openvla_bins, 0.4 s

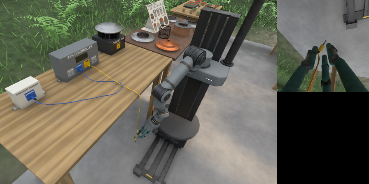R 10 347 1270, -55 67 49, 84 48 27, 30. Base. Camera 1477, 8 -75 -66

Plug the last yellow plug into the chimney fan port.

122 132 130 128 128 128 59 128 128 128
